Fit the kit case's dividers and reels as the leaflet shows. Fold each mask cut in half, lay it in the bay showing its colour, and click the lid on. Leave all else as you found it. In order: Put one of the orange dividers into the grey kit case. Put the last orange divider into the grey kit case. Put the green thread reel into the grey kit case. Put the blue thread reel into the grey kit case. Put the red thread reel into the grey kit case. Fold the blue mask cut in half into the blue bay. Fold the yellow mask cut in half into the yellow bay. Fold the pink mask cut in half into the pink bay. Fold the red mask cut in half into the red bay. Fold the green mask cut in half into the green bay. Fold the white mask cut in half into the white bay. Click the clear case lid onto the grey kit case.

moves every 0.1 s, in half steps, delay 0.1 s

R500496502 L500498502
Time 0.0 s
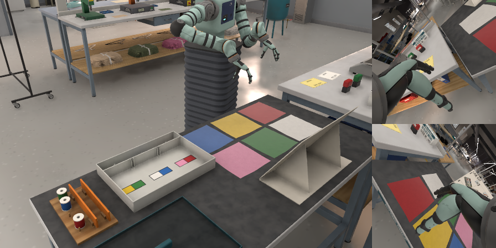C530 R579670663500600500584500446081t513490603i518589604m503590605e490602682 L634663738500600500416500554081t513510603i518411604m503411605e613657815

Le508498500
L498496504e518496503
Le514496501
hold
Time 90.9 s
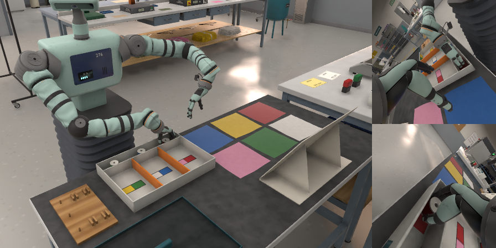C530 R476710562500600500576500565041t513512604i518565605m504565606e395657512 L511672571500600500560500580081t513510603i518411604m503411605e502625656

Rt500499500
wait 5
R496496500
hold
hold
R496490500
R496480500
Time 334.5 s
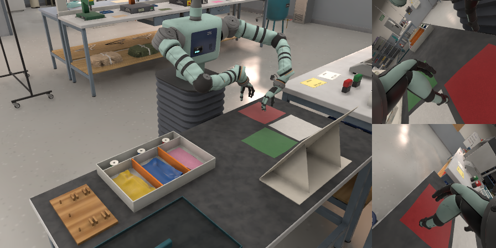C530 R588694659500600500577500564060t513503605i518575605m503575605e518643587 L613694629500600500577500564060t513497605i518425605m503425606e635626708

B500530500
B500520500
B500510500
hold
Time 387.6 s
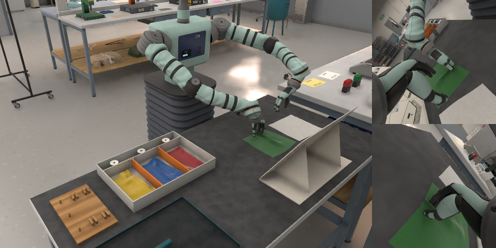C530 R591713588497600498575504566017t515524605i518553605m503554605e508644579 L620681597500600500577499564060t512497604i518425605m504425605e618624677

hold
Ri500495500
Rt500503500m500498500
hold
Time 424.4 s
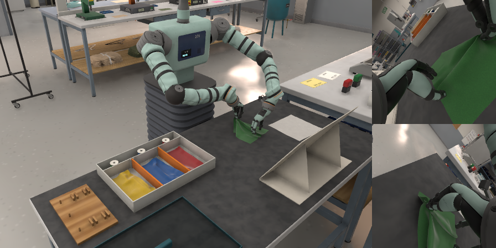C530 R568704615501600500578499563000t512541604i519538604m504545607e488647564 L591709590500600500571500570041t513487604i518434605m504433605e609642673

L498512502
L498510500
hold
L498498500
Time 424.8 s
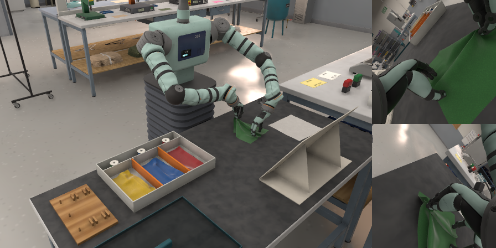C530 R568704615501600500578499563000t512541604i519538604m504545607e488647564 L591713590500600500571500570041t513487604i518434605m504433605e608644673

hold
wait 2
L498500502
hold
L498500500
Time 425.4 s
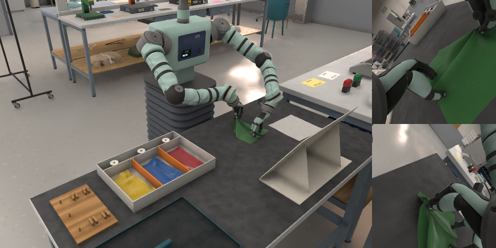C530 R568704615501600500578499563000t512541604i519538604m504545607e488647564 L591713590500600500571500570041t513487604i518434605m504433605e608644673

L498502500
L498502502
L498504502
hold
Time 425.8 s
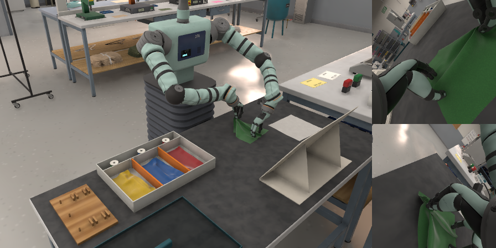C530 R568704615501600500578499563000t512541604i519538604m504545607e488647564 L591713590500600500571500570041t513487604i518434605m504433605e607644672

L498502502
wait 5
Lt501497500i500503500m500504500
Lt501495500i500509500m500509500
hold
hold
hold
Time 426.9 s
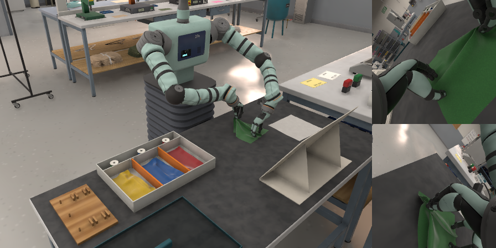C530 R568704615501600500578499563000t512541604i519538604m504545607e488647564 L591713590500600500571500570035t513486604i518440605m504438605e607644672

hold
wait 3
Li501507501m500508501
Li500514496m500514494
Li500515496m500514494
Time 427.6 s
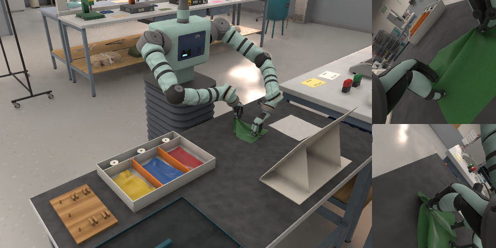C530 R568704615501600500578499563000t512541604i519538604m504545607e488647564 L591713590500600500571500570031t513485605i518441605m504443605e607644672

Li499515495m500514492
Li499512495m501510495
Li499510495
hold
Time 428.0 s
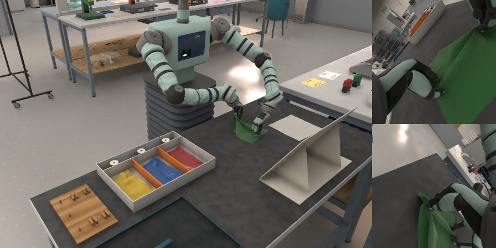C530 R568704615501600500578499563000t512541604i519538604m504545607e488647564 L591713590500600500571500570010t514482604i517458601m504460598e607644672

Li500504498
hold
hold
hold
Lt501492501i500501499m500502498
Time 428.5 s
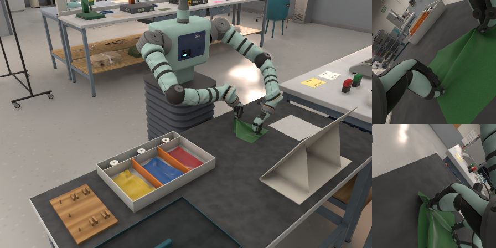C530 R568704615501600500578499563000t512541604i519538604m504545607e488647564 L591713590500600500571500570004t514481604i517465597m505464596e607644672

hold
Lm500501498
hold
hold
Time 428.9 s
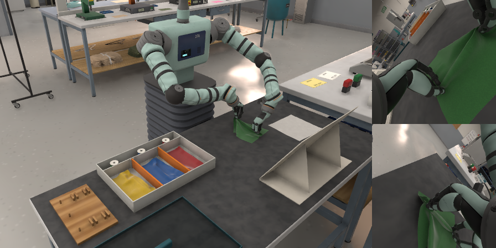C530 R568704615501600500578499563000t512541604i519538604m504545607e488647564 L591713590501600500571499570002t514479606i517466597m504465594e607644672

hold
L496504500
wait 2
Li500496504m499494506
hold
Lm499494506
Li500496503m500495505
Li500496503m500496504
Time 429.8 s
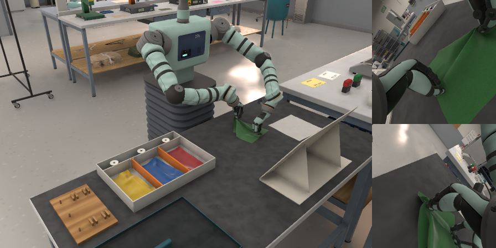C530 R568704615501600500578499563000t512541604i519538604m504545607e488647564 L591713590501600500571499570006t514479606i517462600m503460600e607644672

Lt501494499i500496503m500496504
Li500496503
Li500496502
hold
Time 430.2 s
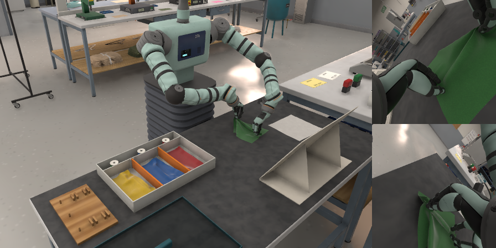C530 R568704615501600500578499563000t512541604i519538604m504545607e488647564 L591713590501600500571499570011t514479606i517457604m503455604e607644672

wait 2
L496504500
L498504502
L500504504
L502504506
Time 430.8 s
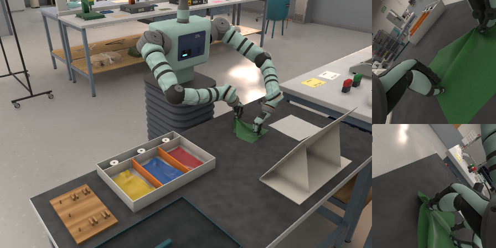C530 R568704615501600500578499563000t512541604i519538604m504545607e488647564 L592713590501600500571499570011t514478606i517454605m503455605e608644672

L504504508
L504506508
L502504506
L502504506t500499500
